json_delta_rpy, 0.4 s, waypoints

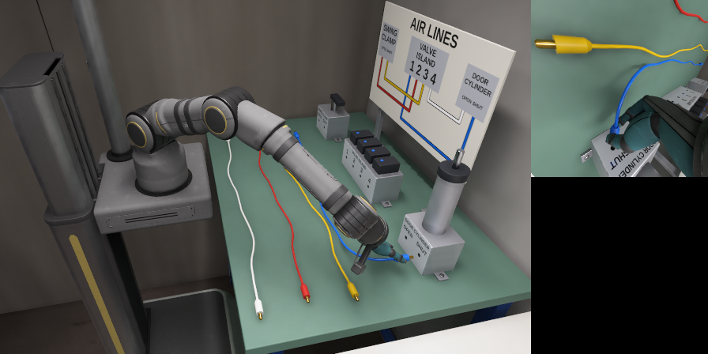R 556 -361 43, 77 -32 -55, 0 86 -51, 4, tips 13 28 104, 13 50 105, 6 38 53. Base. Camera 154 -848 655, 17 80 -58, 98 -21 0

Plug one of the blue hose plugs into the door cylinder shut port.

{"arm": {"position": {"x": 12.3, "y": 0.9, "z": -0.2}, "rotation": {"roll": -0.1, "pitch": -0.4, "yaw": 1.6}, "grip": 0.00, "thumb": {"thumb_x": 0.0, "thumb_y": 7.5, "thumb_z": -2.1}, "index": {"index_x": 0.9, "index_y": -8.5, "index_z": -2.4}, "middle": {"middle_x": 0.0, "middle_y": 0.0, "middle_z": -0.1}}, "base": {"forward": 0.1, "left": 0.0, "turn_left": 0.0}}
